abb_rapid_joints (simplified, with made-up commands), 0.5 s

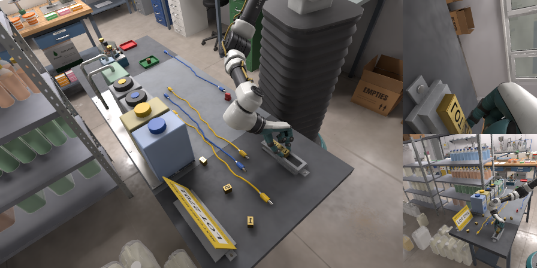R joints 16 40 75 90 -84 -134, 473 -365 37, 60 23 -77, -34 94 2, 11, tips 15 27 124, 15 62 126, 7 45 63, -10 42 56, -22 42 51. Torso joints 443. Base. Camera 877 -686 685, -67 9 -74, 27 95 -14
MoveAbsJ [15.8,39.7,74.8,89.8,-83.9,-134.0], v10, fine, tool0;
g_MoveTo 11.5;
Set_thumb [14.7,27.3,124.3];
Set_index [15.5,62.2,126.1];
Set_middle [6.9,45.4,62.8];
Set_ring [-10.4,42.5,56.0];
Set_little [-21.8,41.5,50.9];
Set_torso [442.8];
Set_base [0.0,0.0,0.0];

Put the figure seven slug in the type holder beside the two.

MoveAbsJ [13.6,43.2,82.6,91.3,-83.3,-124.7], v80, fine, tool0;
g_MoveTo 27.8;
Set_thumb [15.1,18.3,124.4];
Set_index [15.5,75.5,125.1];
Set_middle [6.4,44.7,67.7];
Set_ring [-9.9,40.3,60.7];
Set_little [-21.4,39.4,54.5];
Set_base [0.0,-0.2,0.0];
